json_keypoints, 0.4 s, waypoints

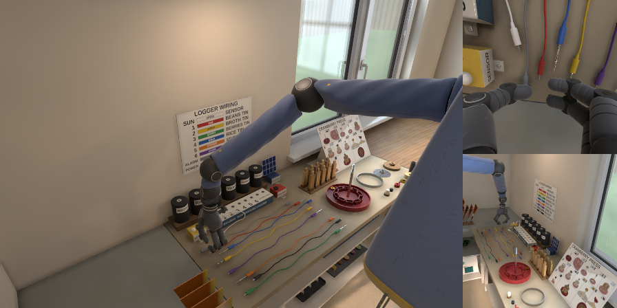R 728 282 53, -1 8 -100, -98 -18 0, 22, tips 0 -23 158, 15 22 160, -15 22 160. Base. Camera -91 650 937, 76 -45 -46, -52 -85 -3
{"arm": {"points": [730.1, 272.2, 172.7, 749.2, 285.9, 53.2, 707.7, 278.4, 53.1], "thumb": [0.0, -23.1, 158.4], "index": [15.2, 21.5, 159.9], "middle": [-15.2, 21.6, 159.9]}, "base": [0.0, 0.0, 0.000]}

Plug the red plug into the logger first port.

{"arm": {"points": [748.2, 239.9, 133.8, 756.8, 252.7, 13.0, 715.6, 244.7, 16.5], "thumb": [0.0, -23.6, 159.0], "index": [15.2, 21.3, 159.8]}}
